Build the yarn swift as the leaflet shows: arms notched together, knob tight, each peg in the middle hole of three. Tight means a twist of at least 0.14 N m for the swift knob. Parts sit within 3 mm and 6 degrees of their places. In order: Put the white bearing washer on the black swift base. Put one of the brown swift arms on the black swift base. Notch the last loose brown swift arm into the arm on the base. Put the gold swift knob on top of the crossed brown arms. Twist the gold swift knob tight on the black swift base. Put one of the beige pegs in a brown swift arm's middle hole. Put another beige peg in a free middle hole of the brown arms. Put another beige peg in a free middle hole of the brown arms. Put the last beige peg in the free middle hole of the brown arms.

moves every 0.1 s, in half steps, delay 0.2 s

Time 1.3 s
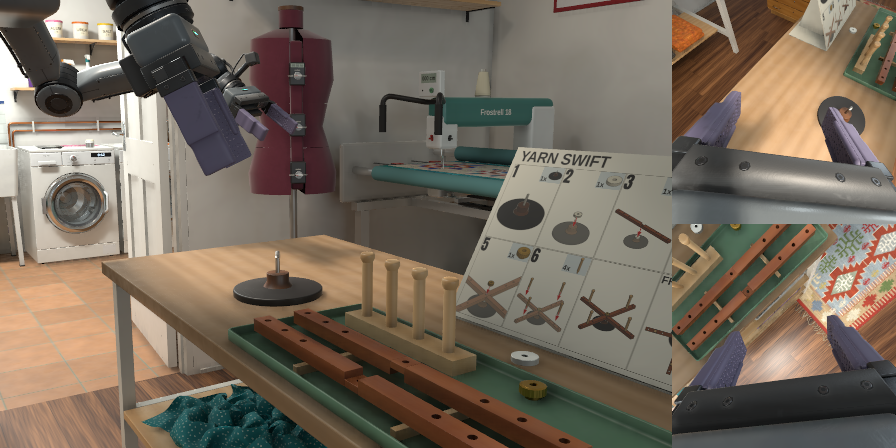C510 R474511407544590498500498400094e471384432 L470511605573556461448509415094e347488630

hold
R500502502
R502510511502496499500
R504522528502490499500e486508472
R505534548505484497500e476508455
R512542571508478494500e469518441
R519546591509472490500e465530432
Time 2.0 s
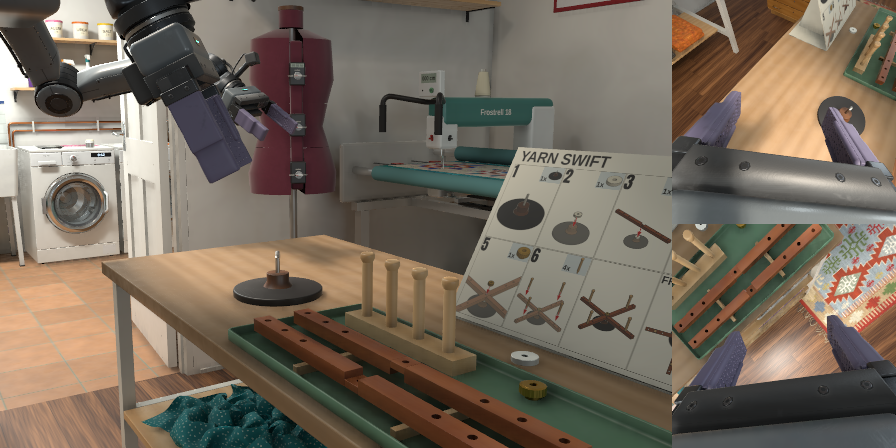C510 R474514410544590500503499400094e470384429 L470511605573556461448509415094e347488630

R527544611509466488500e465540430
R533536629510462486500e466548434
R541522637509462481500e469556441
R543508638509462480500e475560451
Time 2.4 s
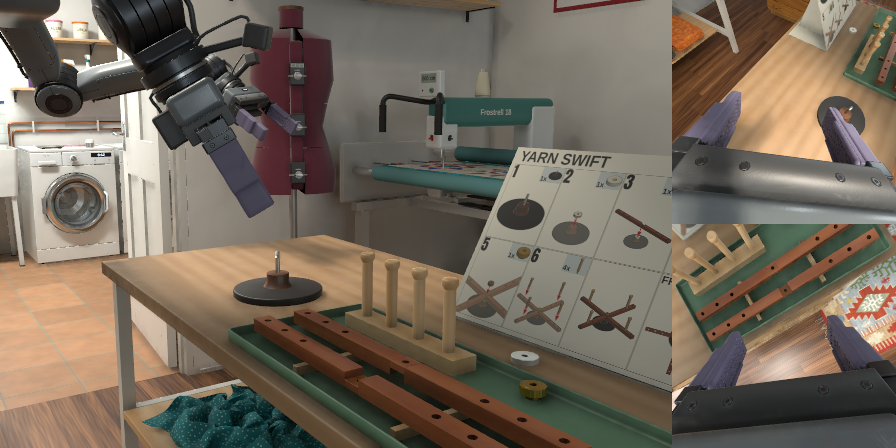C510 R478523429549586516524504403094e463391415 L469511605573556461448509415094e347488630

R541496627507466479500e481558460
R535488611505470479500e487554470
R526484589504476482500e492542482
R517488556503486488500e497526489
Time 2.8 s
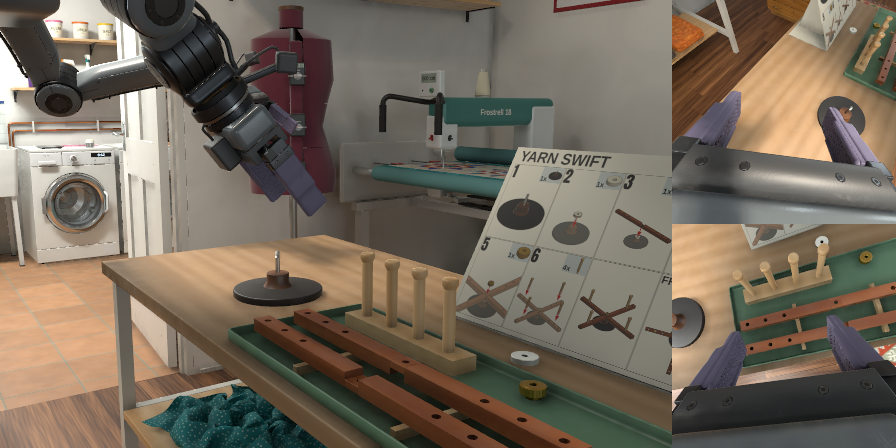C510 R487526459554577535551503414094e457403404 L470511605573556461448510415094e347488630

R510494525503494495500
R502498507
hold
hold
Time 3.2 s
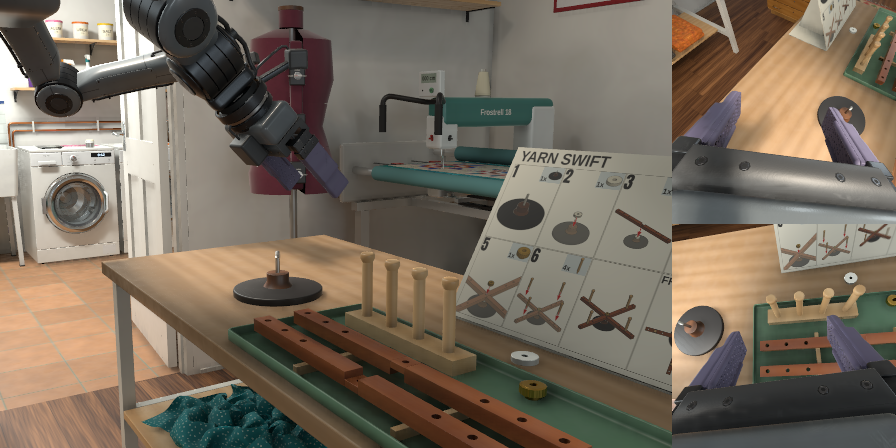C510 R492523473556571543561500421094e456410401 L470511605573556461448509415094e347488630

hold
B502503500
B508513500
B516527500
B522538500
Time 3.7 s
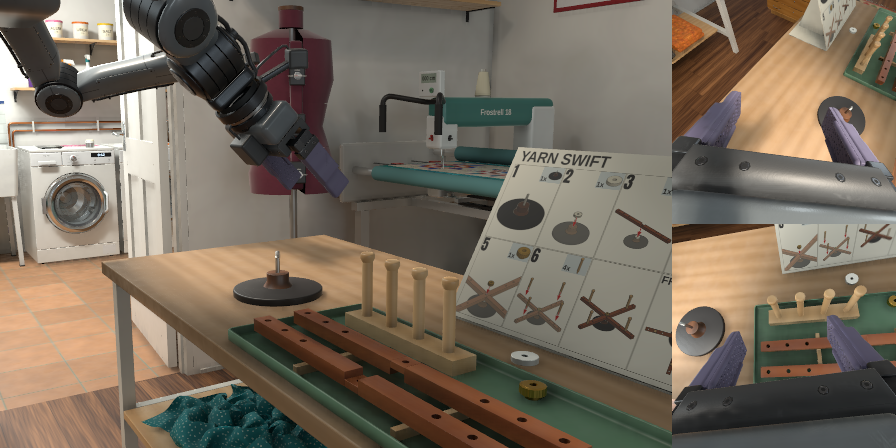C510 R492523473556570543561500421094e456410402 L470511605573556461448509415094e347488631

B526545500
B527547500
B526543500
B521535500
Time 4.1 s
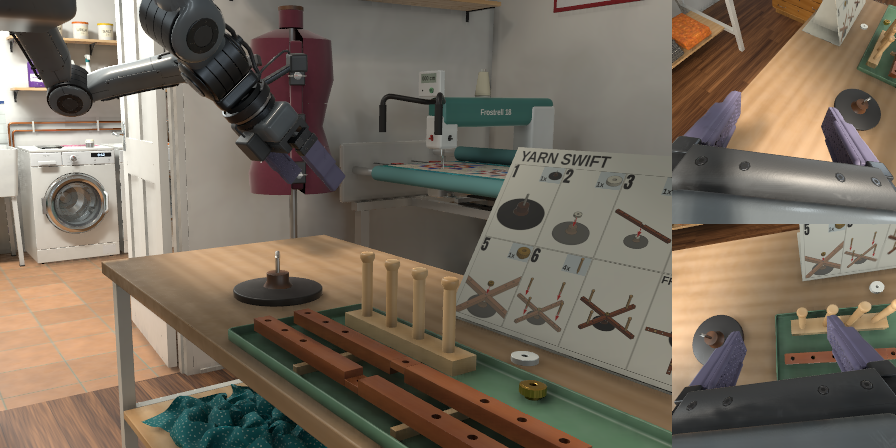C510 R491523493556570544561500421094e455410419 L469511626573556461448510415094e346488648

B513523500
hold
hold
hold
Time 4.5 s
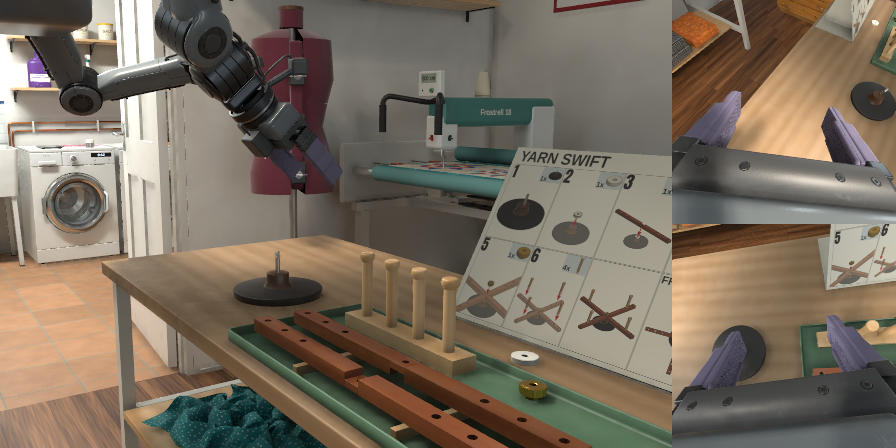C510 R490524510556570544561500421094e454410437 L468511642573556461448510415094e345488666

hold
hold
hold
hold
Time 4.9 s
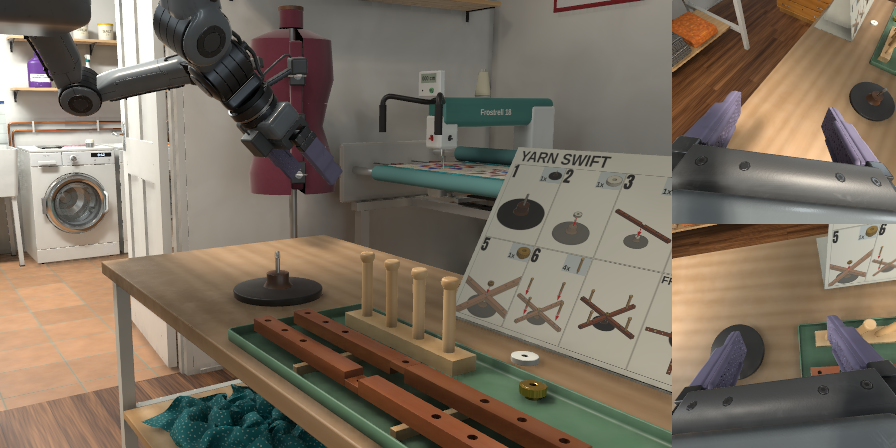C510 R490523509556570544561500421094e454410437 L468511641573556461448510415094e345488666

R524500487500510500460
R550502473500522500460
R569502461500530500460
R579506455500534500500
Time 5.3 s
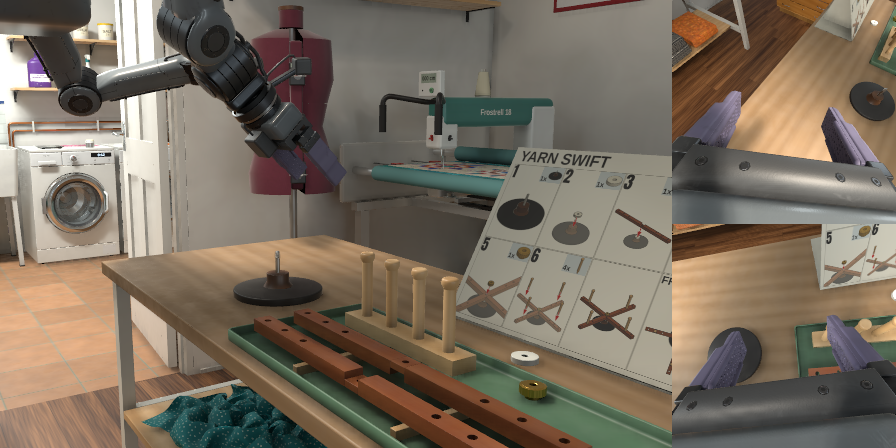C510 R494524506558570540557500418094e454410437 L468511641573556461448509415094e345488666

R584510450500536500465
R584512450500536500500
R582514452498536500500
R580518451498538500500
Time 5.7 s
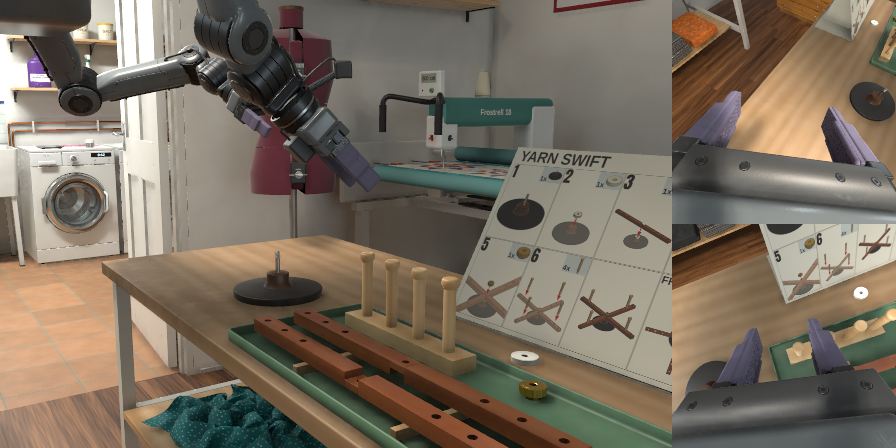C510 R511525496567570525534501406048e454412437 L468511641573556461448510415094e345488666

R579524453500538500500
R577528453500536500500
R573534454500536502500
R570538455500538502500
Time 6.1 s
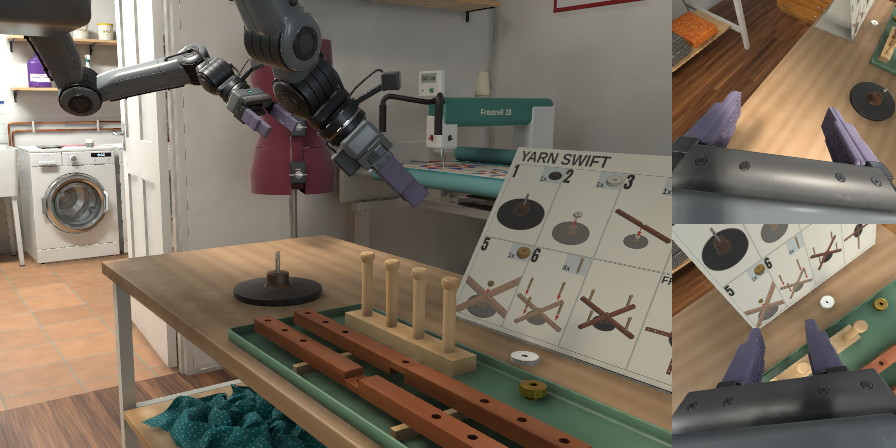C510 R529530486571570505506501400048e455420436 L468511641573556461448510415094e345488666

R568546457498538500500
R565554460498536500500
R558560463500536500500
R554564466500536500500
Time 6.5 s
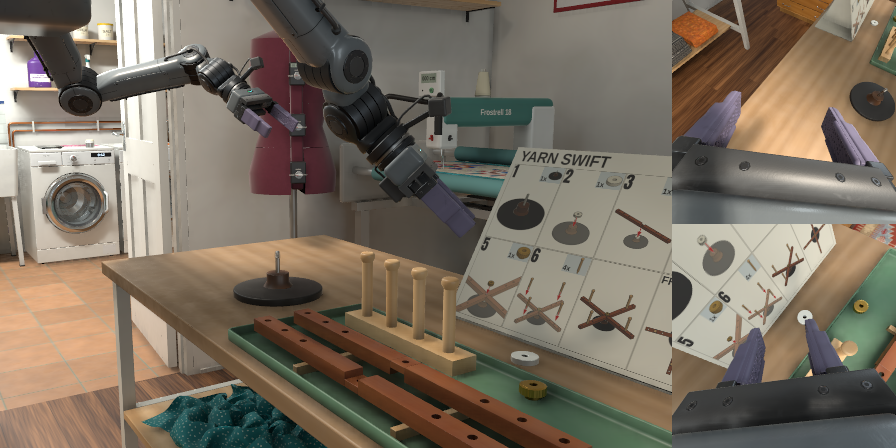C510 R544539476569571485478500402048e457437438 L468511641573556461448510415094e345488666

R544572470498536500500
R538578472498536500500
R530584478500536500500
R523584481500534500500
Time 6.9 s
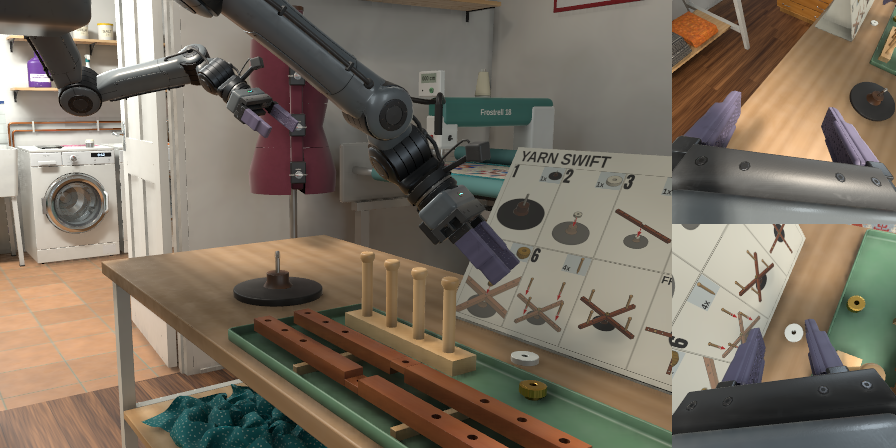C510 R556554468562571466452500412048e460458448 L468511641573556461448510415094e345488666

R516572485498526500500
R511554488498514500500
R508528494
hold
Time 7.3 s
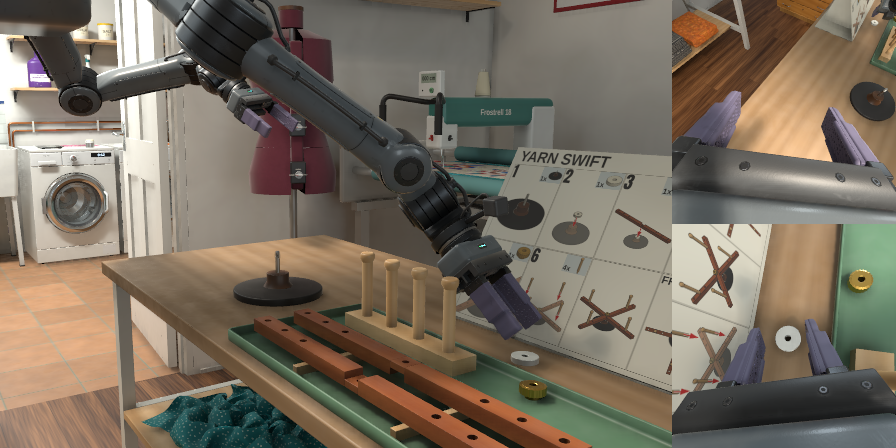C510 R560571464552571453433500425048e464475467 L468511641573556461448510415094e345488666

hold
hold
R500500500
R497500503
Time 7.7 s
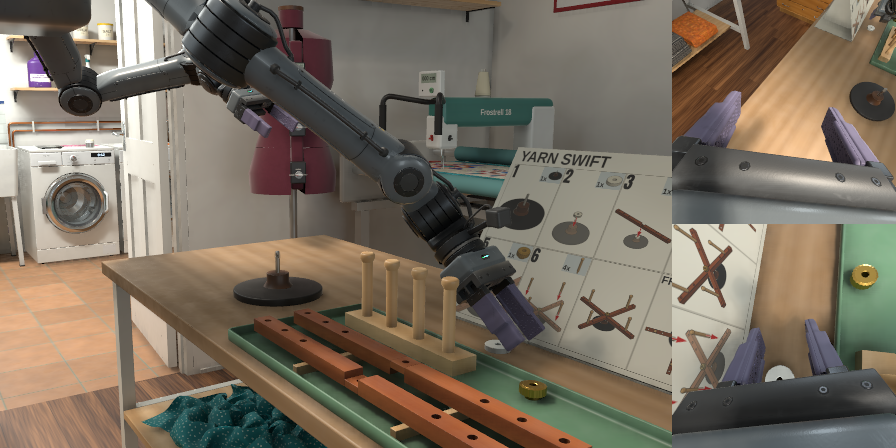C510 R561573463552571453433500426048e465477472 L468511641573556461448509415094e345488666

R486492523
R473488543
R473498543
R482512533
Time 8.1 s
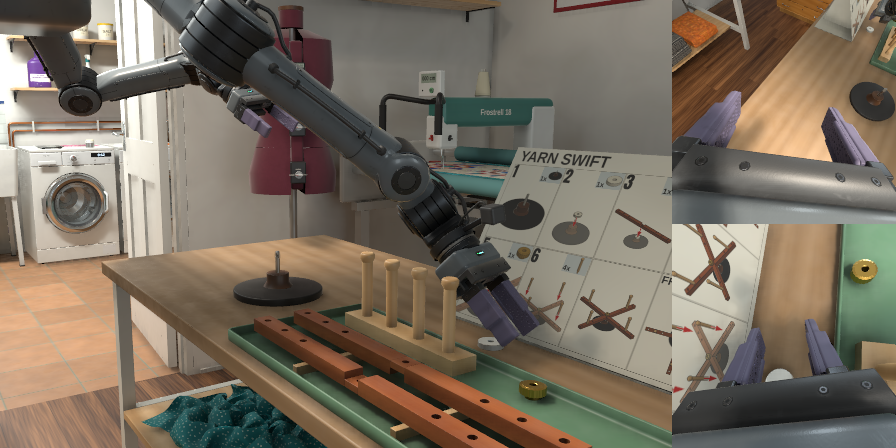C510 R559572467553571453433500426048e464477470 L468511641573556461448509415094e345488666

R497528514
R507536498
R508524494
hold
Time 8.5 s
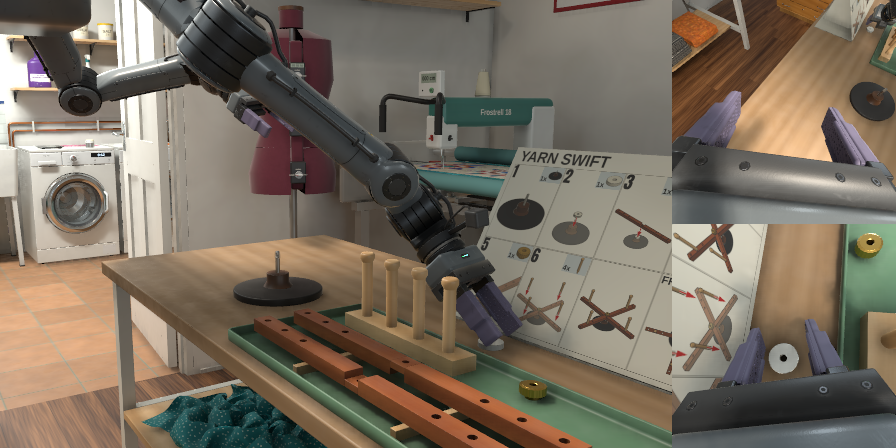C510 R556576472552571453433500426048e463479471 L468511641573556461448510415094e345488666

R500500500
hold
R498498501
R495482505
R489468510
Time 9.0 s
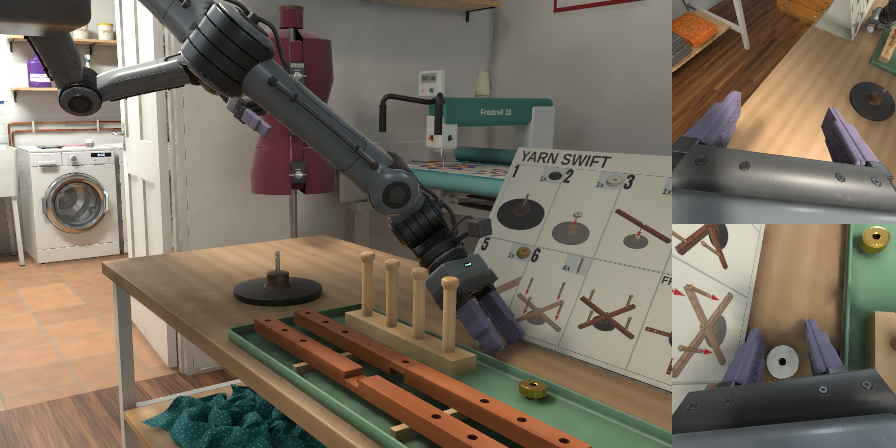C510 R557578471552571453433500426048e463480474 L468511641573556461448509415094e345488666

R486472515
R484488523
R489504520
R497516512
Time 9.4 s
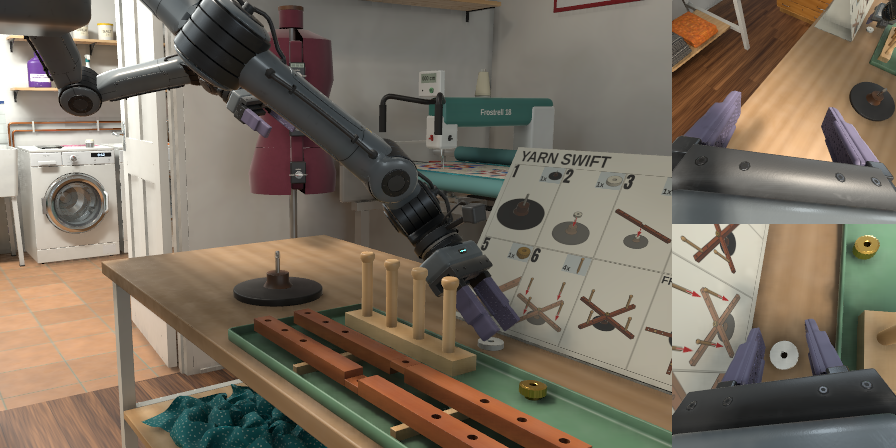C510 R555573473553571453433500426048e462478469 L468511641573556461448509415094e345488666

R504524501
R505526495
R505518497
hold
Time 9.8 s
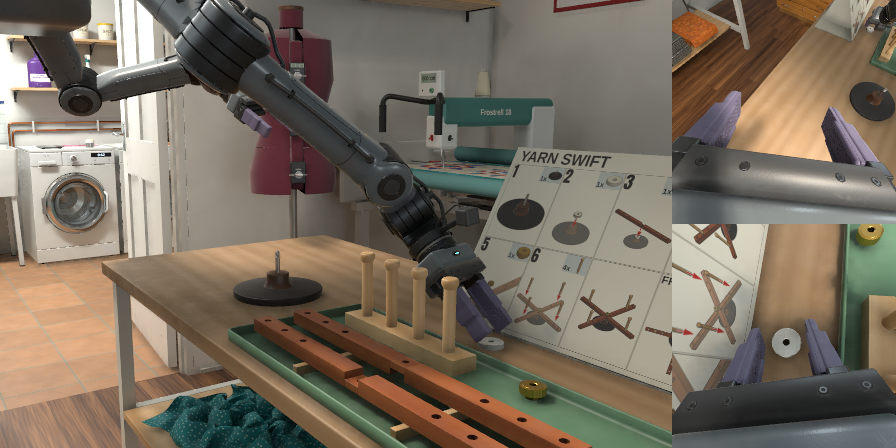C510 R554576476552571453433500426048e462479471 L468511641573556461448510415094e345488666

hold
hold
R498500500500500500460
R500500500500500500460
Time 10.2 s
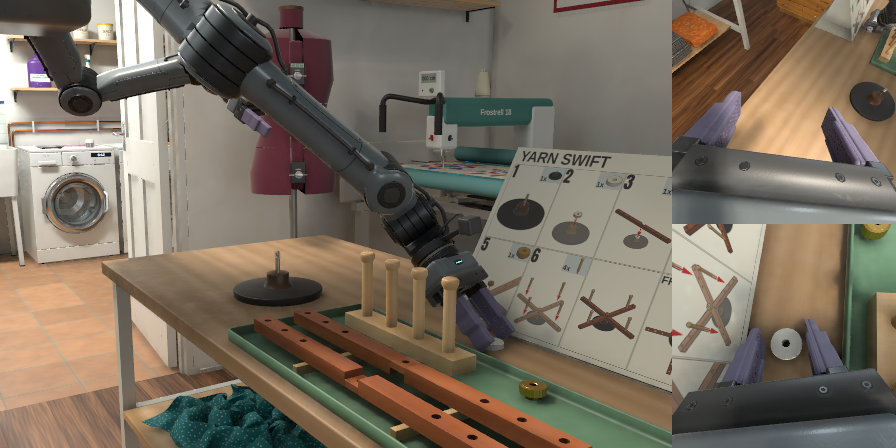C510 R554578476552571453433500426048e463480474 L468511641573556461448510415094e345488666

R500500500500500500460
hold
hold
R500500498500500500461
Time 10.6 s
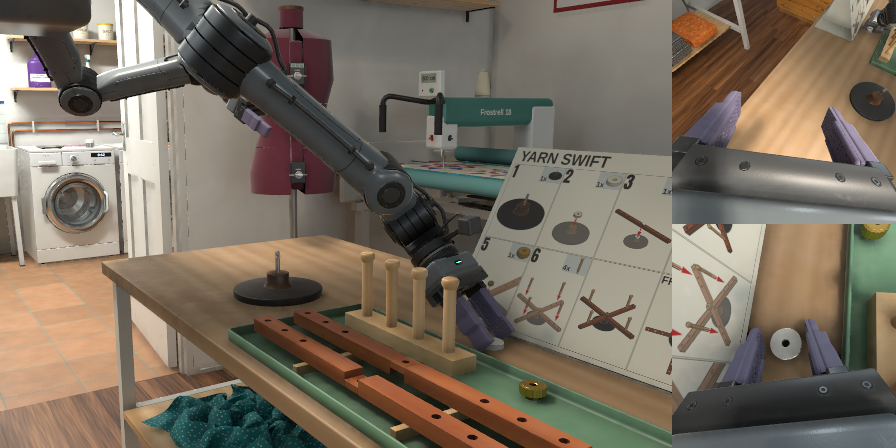C510 R554578476552571453433500426046e463480474 L468511641573556461448509415094e345488666

hold
hold
R500498502
R500490502
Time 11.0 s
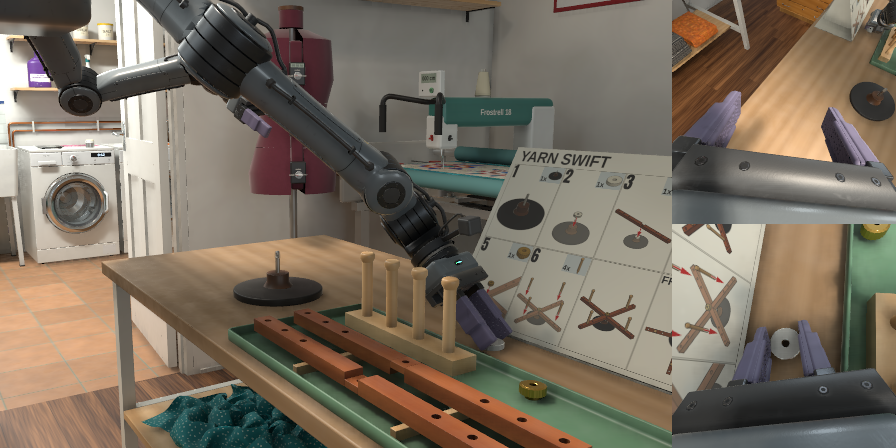C510 R554578475552571453433500426033e463480473 L468511641573556461448509415094e345488666

R500478500
R500464498
R500458498
R500474498
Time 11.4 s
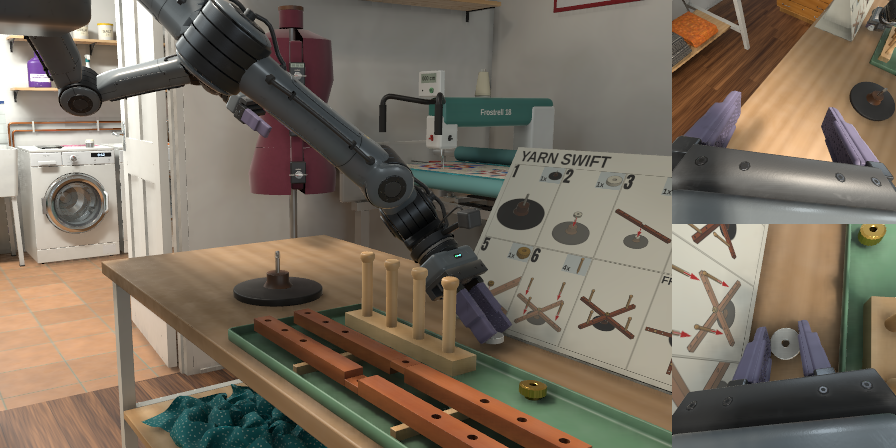C510 R554575476553571453433500426033e463479471 L468511641573556461448509415094e345488666

hold
hold
hold
R492472508500492500500
